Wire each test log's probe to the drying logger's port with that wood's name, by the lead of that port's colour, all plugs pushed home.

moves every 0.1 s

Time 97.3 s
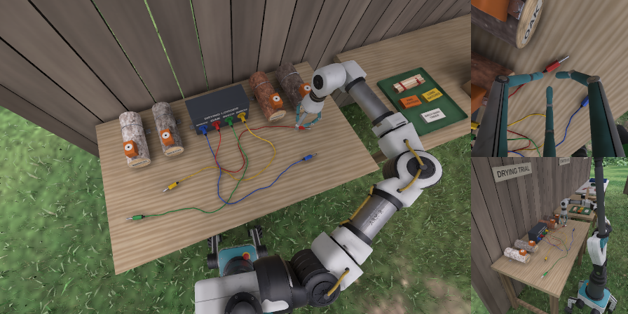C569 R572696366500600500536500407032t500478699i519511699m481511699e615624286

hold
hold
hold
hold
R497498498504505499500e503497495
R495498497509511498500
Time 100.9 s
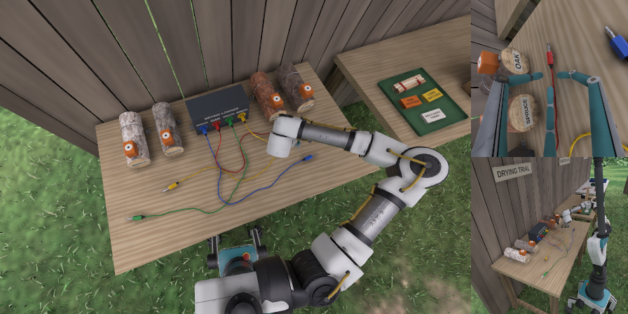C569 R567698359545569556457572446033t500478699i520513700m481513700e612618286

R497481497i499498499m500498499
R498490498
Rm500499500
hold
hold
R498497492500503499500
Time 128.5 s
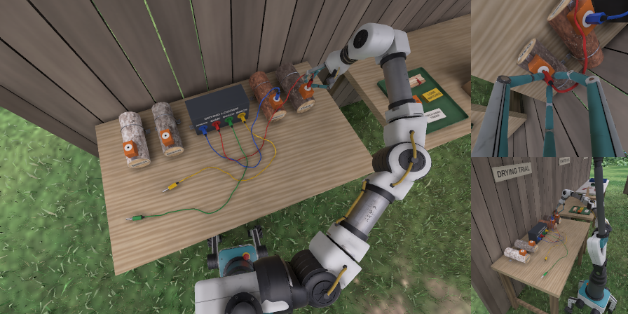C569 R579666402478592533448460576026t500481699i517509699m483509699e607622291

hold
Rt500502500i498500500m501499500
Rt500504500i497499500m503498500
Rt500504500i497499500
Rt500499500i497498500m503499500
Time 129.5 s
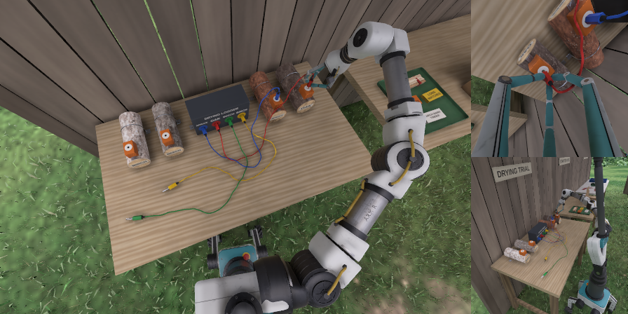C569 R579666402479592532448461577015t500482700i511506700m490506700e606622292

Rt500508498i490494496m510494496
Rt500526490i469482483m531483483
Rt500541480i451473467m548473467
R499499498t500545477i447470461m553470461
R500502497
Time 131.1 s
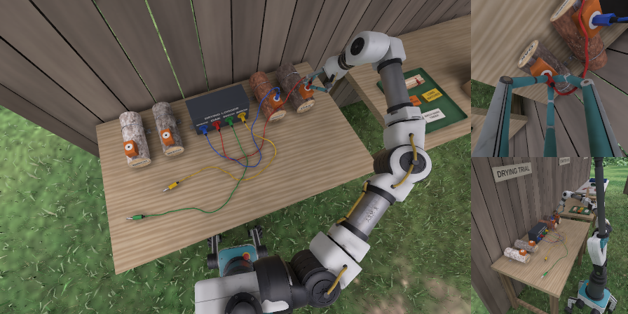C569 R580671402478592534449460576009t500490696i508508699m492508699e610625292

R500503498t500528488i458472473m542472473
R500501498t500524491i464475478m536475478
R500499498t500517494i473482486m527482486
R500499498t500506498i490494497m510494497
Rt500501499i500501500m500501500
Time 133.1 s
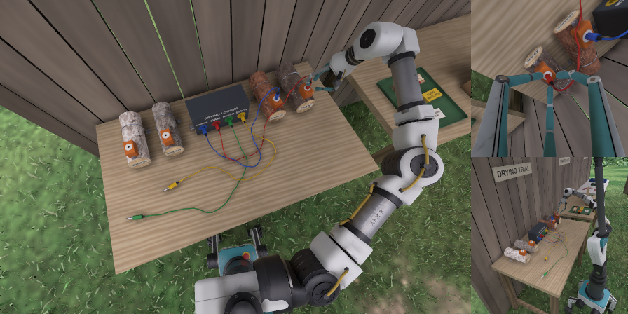C569 R579662393479593529440464571032t500478699i519512699m481512700e611620288

R471492462498476493500
R465497459498472492500
R463499458497471491500
R463499457497470491500
R462499457497470491500
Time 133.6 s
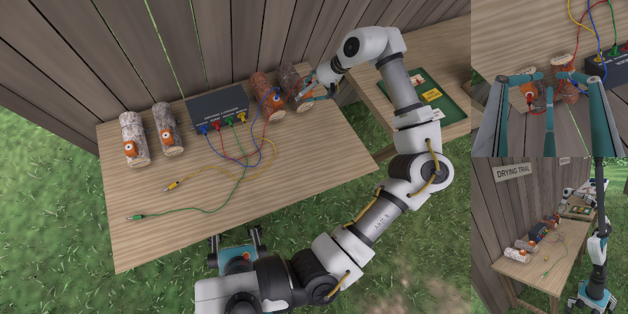C569 R565661375481597518412475540032t500478699i519512699m481512700e614618284

R462500457497470491500
R462500457497471491500e495493501
R462500457497471491500e493491502
R462499457497471491500
R462499456497470491500
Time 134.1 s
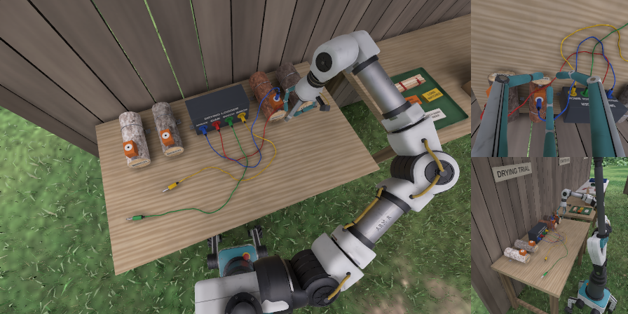C569 R549661355490599507401490498032t500478699i519512699m481512700e612614283

R461499457497470492500
R461500457497470492500
R461501457497471491500
R460501458499471491500
R458501460500471492500e480488509
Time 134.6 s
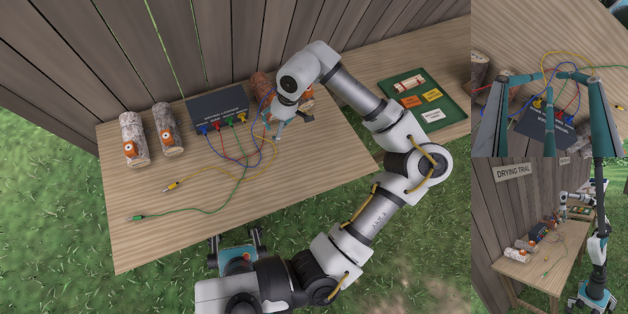C569 R533662336501600503411502454032t500478699i519512699m481512700e606609287

R455502462503471494500
R451504465505471495500
R449505466507470496500
R448505468507470497500
R449505468508470497500e472488509
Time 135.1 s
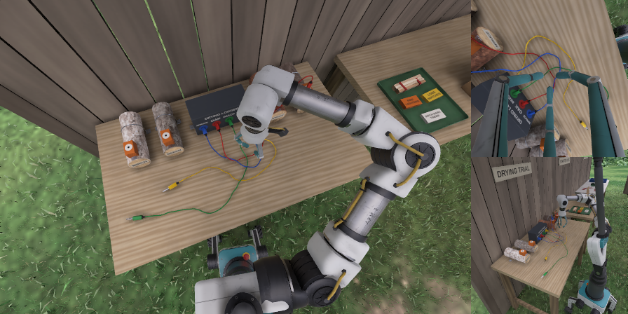C569 R512664322506599513441514420032t500478699i519512699m481512700e595603291

R449505468508471497500
R449506468508471497500
R449506468508471497500
R450506469508470497500
R450505469508470497500
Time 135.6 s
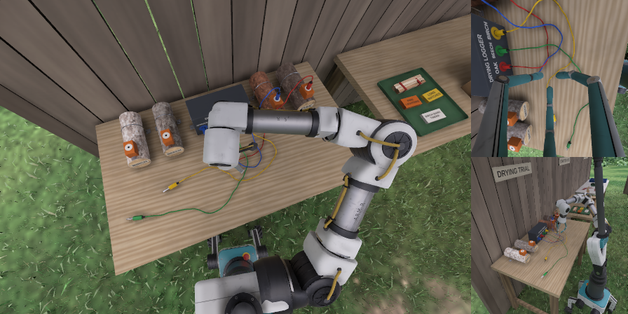C569 R490667309502596528483528405032t500478699i519512699m481512700e579597295

R450505469508470498500e463491505
R450506469508471499500
R451506469508471500500
R452506469507471502500
R452506470507470505500
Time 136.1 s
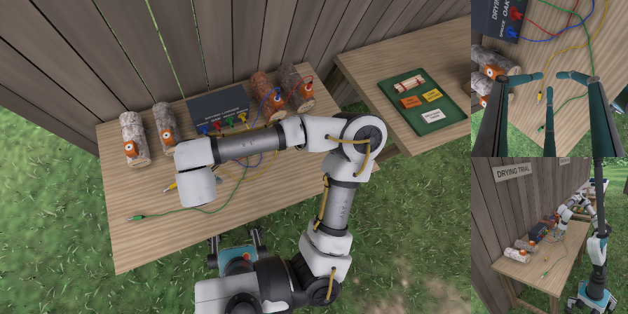C569 R468670297488592537525539411032t500478699i519512699m481512700e562594297

R452506470506470507500
R453506470506470507500e482508507
R452506470506471507500
R452506471506471507500
R452506472506470508500
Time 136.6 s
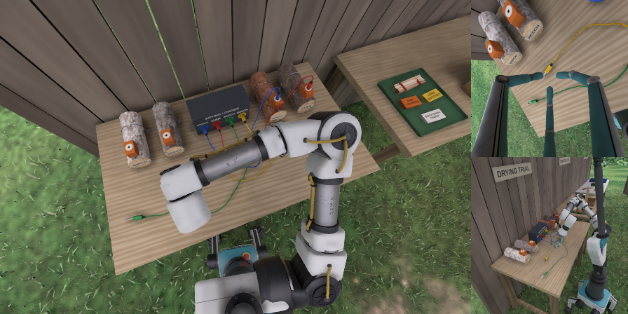C569 R445672284462586534556551435032t500478699i519512699m481512700e551596300

R452506472507470508500
R453507472507470508500e481518510
R452507472506471508500
R453507473506471508500
R457512477505471508500
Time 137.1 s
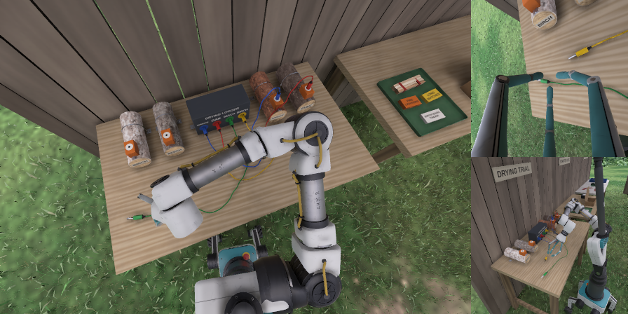C569 R423675272440578519572563470032t500478699i519512699m481512700e541604304

R464517482505470508500
R475527488503470509500
R484534494502471510500e516560523
R492538499500473510500e523565521
R495537501500475509500
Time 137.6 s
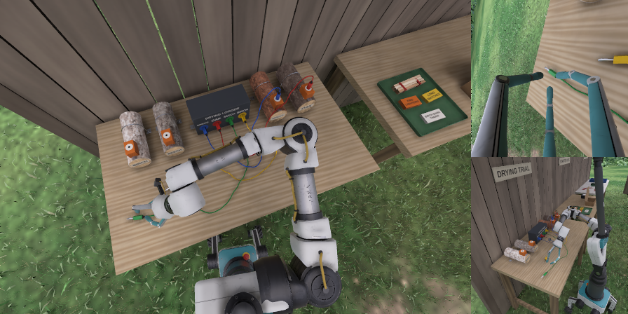C569 R413688266427568492568573504032t500478699i519512699m481512700e542626313

R497530501500480507500
R498521500500486505500
R498510499
R499504498500497501500
hold
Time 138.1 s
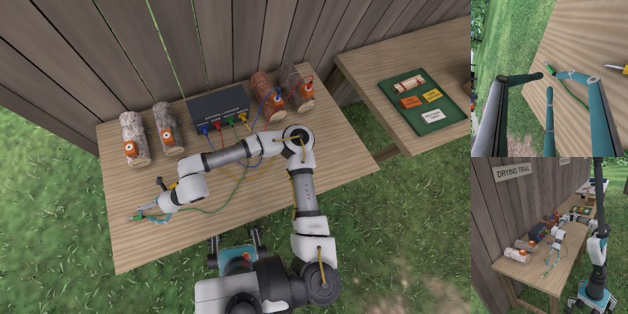C569 R412695265426564480563577514032t500478699i519512699m481512700e547642316

hold
R499500499
hold
hold
R499500498
R499501498
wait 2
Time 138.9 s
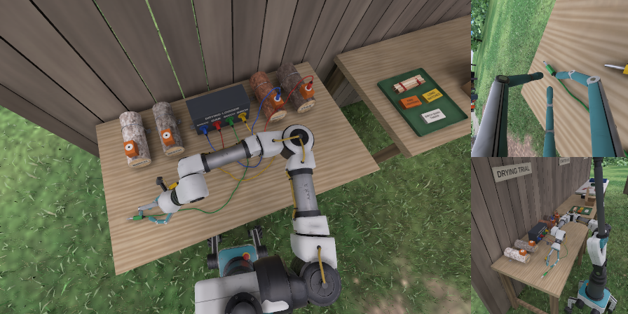C569 R412695265426564480563577514032t500478699i519512699m481512700e547642316

hold
R496501498
R492504496500502500500
R485508494501504500500
R479512492502506500500
R476514491502507500500e470494496
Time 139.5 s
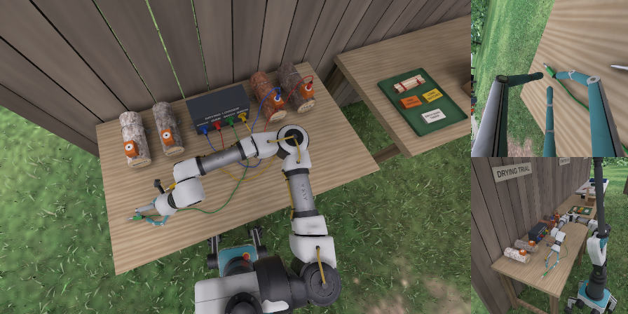C569 R408698264425564483563577512032t500478699i519512699m481512700e541642315

R476515492501507500500e470498495
R480515493501506500500
R485514495
R490513497
R494511498
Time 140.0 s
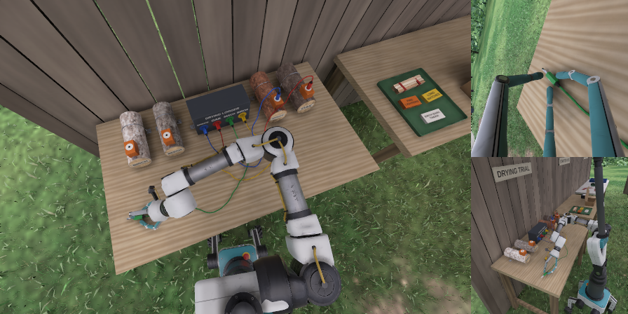C569 R400705263424564490564577509032t500478699i519512699m481512700e531643314

R496508498500501500500
R498505498t500502500i498498500m502498500
R499504499t500504500i496498500m504497500
R499504499
R499504499t500504500i496499500m504499500
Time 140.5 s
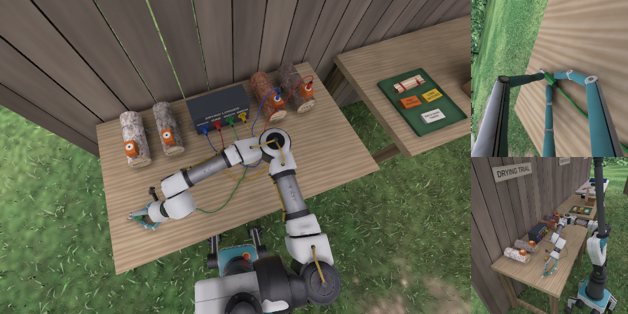C569 R399707263424564490564577508023t500482699i516507699m484507699e530645314

Rt500504501i496500501m504499501
R499503498t500504501i496500501m504500501
R499503499t500505500i501503500m500503500
Rt500506500i501504500
R499503499t500503499i495501499m505500499
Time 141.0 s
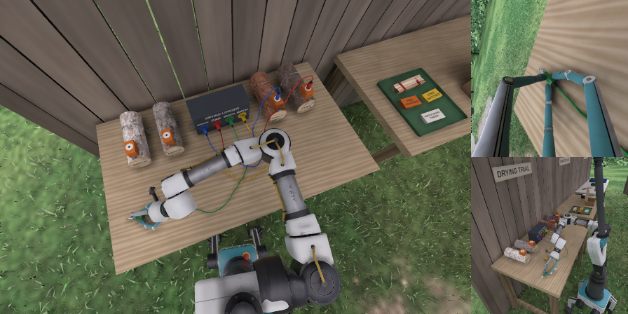C569 R399708263424564490563577508016t500487700i514505699m486505699e529645314

Rt500505497i491498498m510497498
hold
Rt500506498m509499498
Ri492500499
hold
R499502499
R499499499
R499495499
R500486501502498498500e501484499
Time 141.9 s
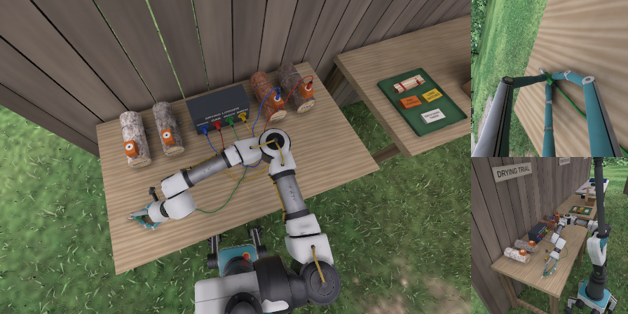C569 R399708263424564490564577508014t500489699i514505700m487505700e529645314

R501475504504496497500t500503499i492498497e503474499
R502461511508493494500t500501500
R504451519511489491500
R506442527515485488500
R508437530517482486500i491498498
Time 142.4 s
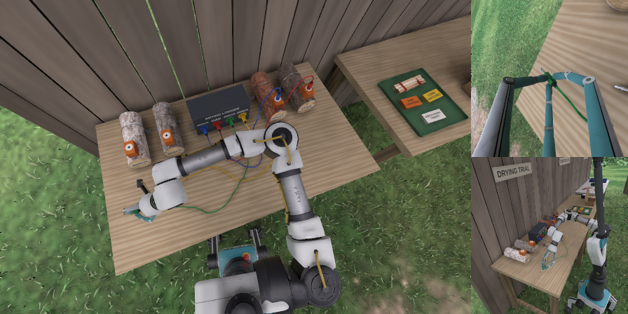C569 R401691268432573491569568525013t500490699i514506699m487506700e531630312

R509437532519481484500
R509441532519480484500t500501500
R510450532520480484500m509498497
R511461533520480484500i491498497
R513472534520480484500
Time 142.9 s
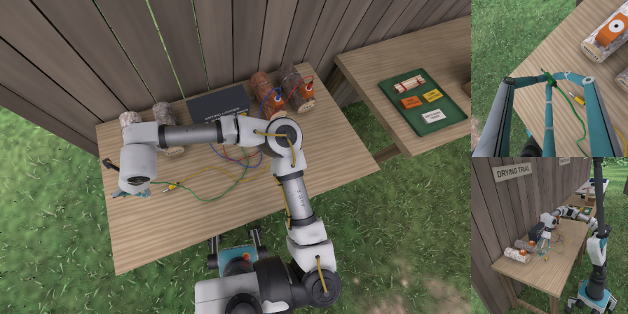C569 R407668284454589497569538562013t500490699i514506700m487506700e527615306

R514480535520481484500
R515485535520481484500
R515486536520481484500
R515487535520481484500m510499497
R515487535520481484500
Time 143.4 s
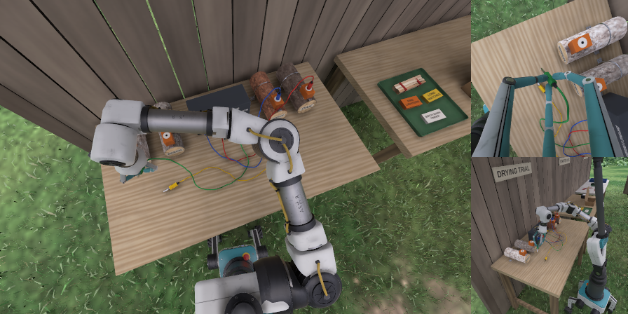C569 R416661301474596515551500586013t500490699i514506700m487506700e522606300

R515487535521480484500
R516487535521480484500i490498497
R516488535520481485500
R515489534519482485500
R512494534517484486500
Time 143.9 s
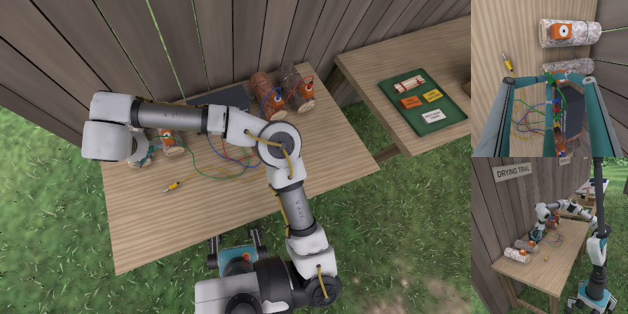C569 R424656319489592538520465591013t500490699i514506700m487506700e521599295

R509498532515486488500
R506504530513488490500
R503508529510490492500
R501510527509492494500
R499510524507494495500
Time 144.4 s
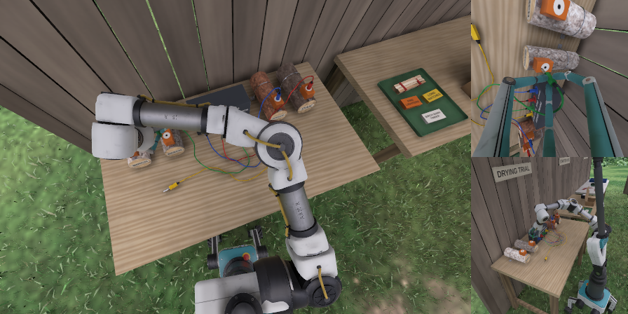C569 R427658334494585553497447585013t500490699i514506700m487506700e521598295

R499508518506496496500
R499505512504497497500
R499502506
Rt500503498i492497497m509496497
hold
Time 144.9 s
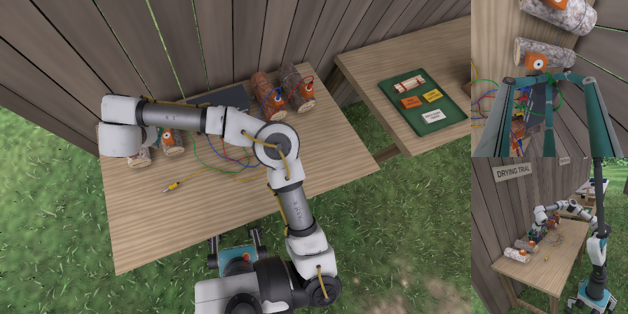C569 R427660340494582557491442581013t500490699i514506700m487506700e520600295

Rt500503499
hold
hold
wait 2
R500498499
hold
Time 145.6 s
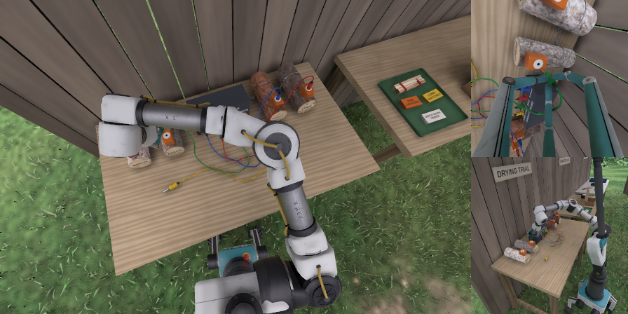C569 R427660340494582557491442581013t500490698i513506699m487505700e520600295

hold
hold
R498502499499500499500t500504499i490496497m511497497
R498505499498501498500t500505498i489495496m512496496
R497508499498502497500
R496509499498502497500
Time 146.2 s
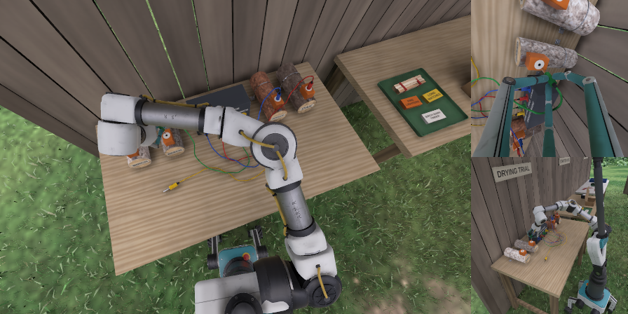C569 R427661340497583556491444582012t500491698i513506699m487505700e518601295

R497508499498502497500t500504499
R498508499
R499507499
R499506498
R499506498
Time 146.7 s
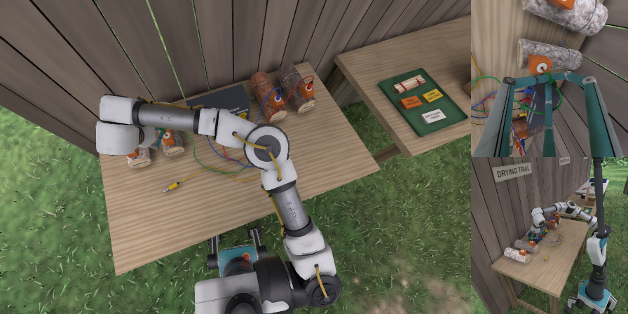C569 R426665340500584554491446584012t500491698i513506699m487505700e516603295

R499506499
R500507499
R500508498e499502501
R500508498
R500507498
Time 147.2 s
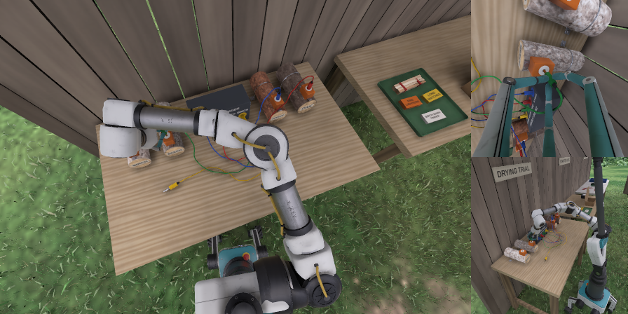C569 R426669341500584555491446583012t500492698i513506699m487505700e515603296

R499506498
hold
hold
Ri491497498
hold
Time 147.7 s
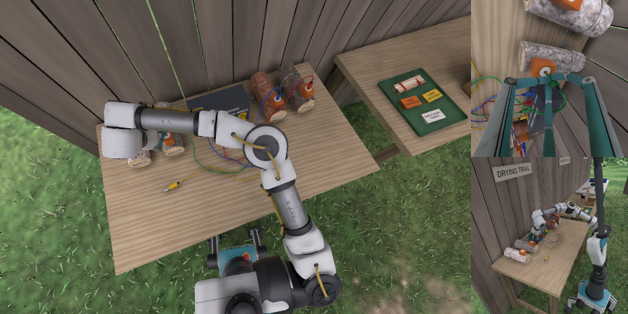C569 R426670340500584555491446583006t500495697i511504698m489504699e515604296

hold
hold
R500501499t500504498i486494495m514494495
R500503499t500506498i484493494m516493494
R500504499
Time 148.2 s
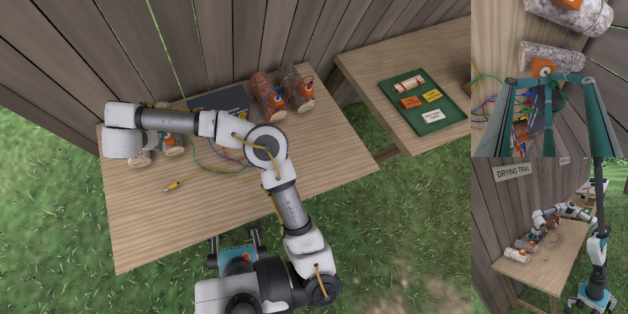C569 R426670341500584555491446583004t500497696i511504699m489503699e515604296

R499505499
R499504499m517494494
hold
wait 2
R499499499500500500500
hold
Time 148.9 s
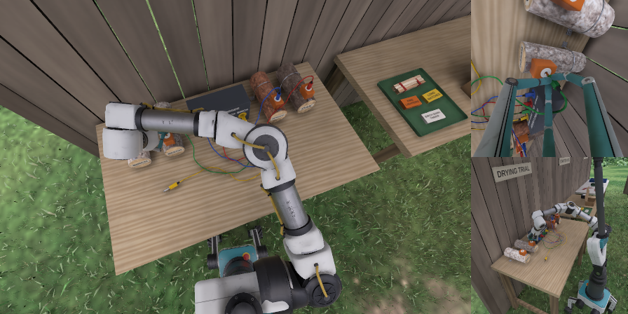C569 R426671340500584555491445583003t500499695i511505699m489503699e515604296

hold
hold
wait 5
Rt500499500i486494495m514495495
Rt500492502i495499498m505500498
Rt500484504i503504500m496506500
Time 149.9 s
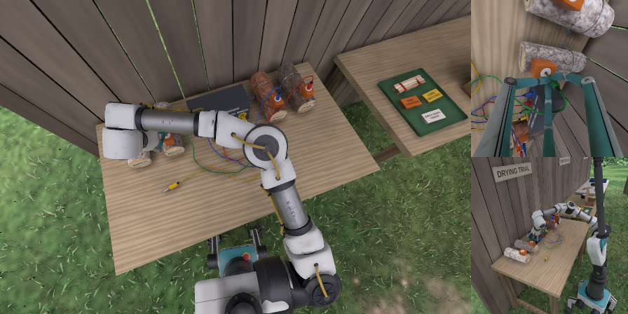C569 R426671340500584555491445583007t500493697i511504699m489503699e515604296

Rt500484504i506506501m494507501
Rt500490502i507506501m493508501
Rm495506501
Ri501501500m499502500
Rm501499500
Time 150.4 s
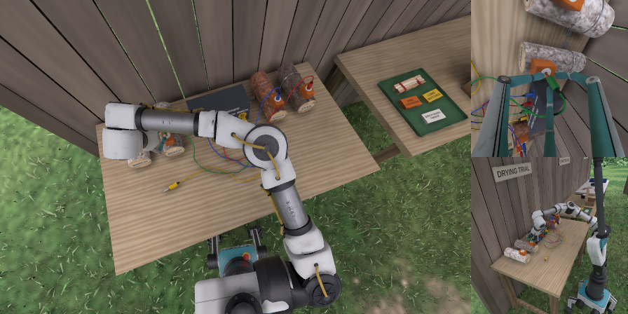C569 R426671340500584555491446583029t500480700i518510699m482512700e515604296

R500497501497501500500
R500494504492503501500
R499491506487505502500
R499489507486506503500
R499490505489505503500
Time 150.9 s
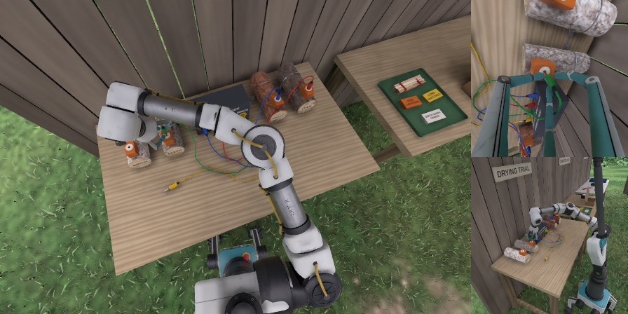C569 R426669342500591542497458591027t500480700i517510699m483510700e514607297

R500494502494503502500
hold
hold
hold
R499499500500501500500
R499498501500509500500
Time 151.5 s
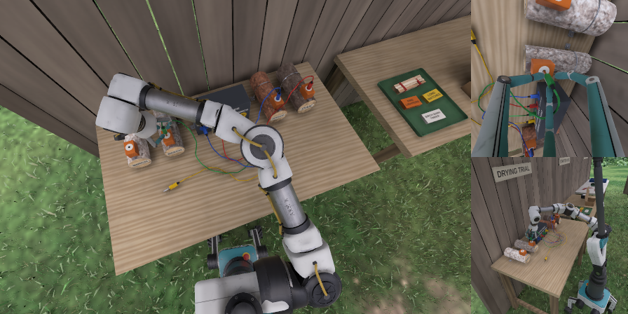C569 R426668342500592538500462592027t500480700i517510699m483510700e514608298

R500497502500517500500
R499497502501522500500
R500497502501523500500t500504500i498499500m503498500
R500498501501516500500t500506500i496497500m505497500
Rt500506500
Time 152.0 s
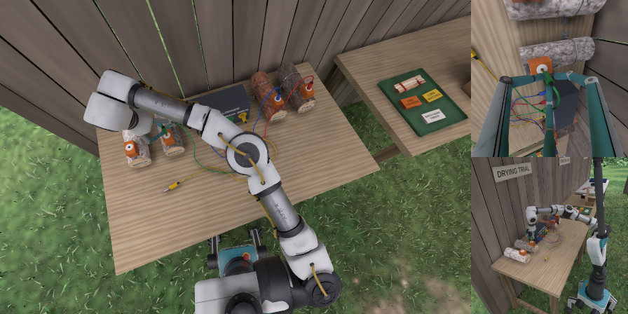C569 R427667343511592537526461588020t500484700i515509699m487508700e506609294

Rt500501500i496497500m505497500
Ri496498500m505497500
R500499499i496498500m505497500
Rt500503499i499500500m502499499
Rt500510496i491495496m511494495
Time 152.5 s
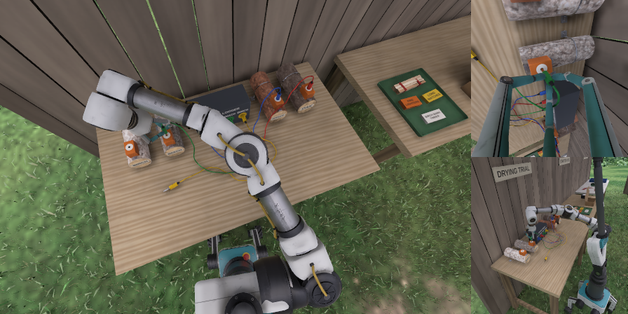C569 R427667344511592537527461588015t500484700i512507700m489506700e505609293

Rt500518494i482490492m520489491
Rt500522492i475486488m526485487
R500499498
R498500496t500514495i483490493m517490492
R497501495t500513496
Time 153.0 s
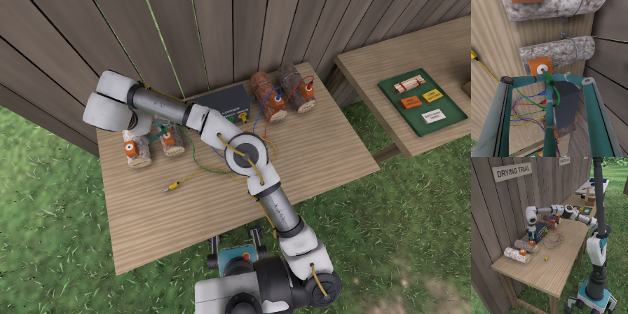C569 R427667343511592537527461588011t500487699i511506699m491506699e505609293

R496503495
R498505496
R499507498
R500509498t500515495i481489492m520488491
Rt500516494i479487490m522486490
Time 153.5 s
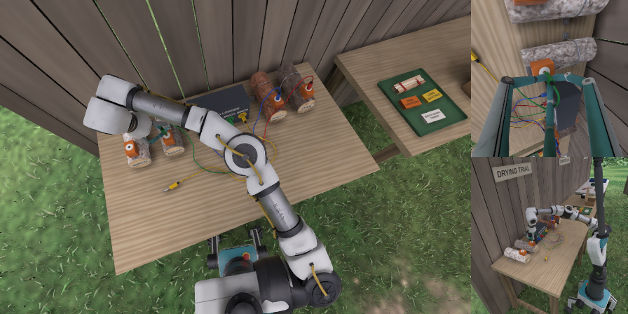C569 R426669342511592538527461588011t500488699i511507699m491506699e504610294

Rt500518493i476485489m524485488
hold
hold
R499506499499501499500t500522491i471482485m530481485
R499509498t500535483i456473472m545472471
R499513498t500541478i449469464m552468463
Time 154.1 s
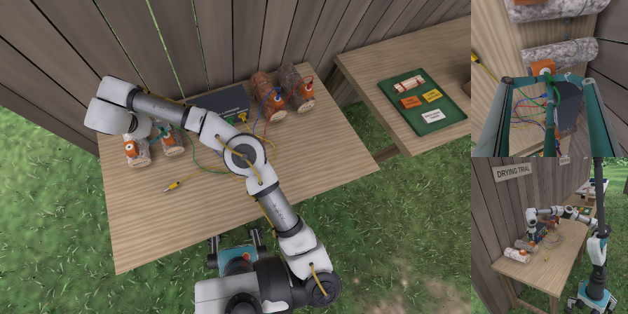C569 R426670342512592537527461588010t500490697i510508699m492507699e504611294

R499515499t500540479i448468464
R499517499
R499516499
R499511498
R499510499
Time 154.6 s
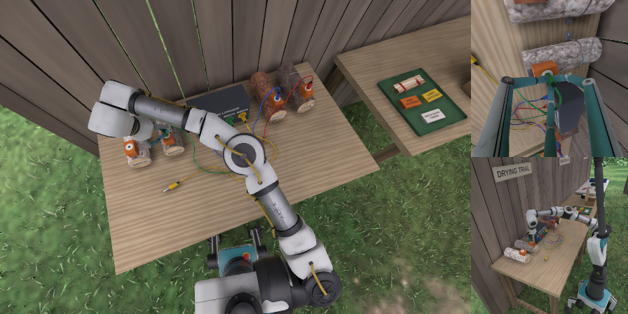C569 R426674343512592538528461588009t500493696i510509699m492509699e503612295

hold
hold
R499505500t500532486i455470471m546469470
R499501500t500528488i459473475m541472474
R499498500t500525490i463475479m538474478
R499496499t500524490i465477480m536475479
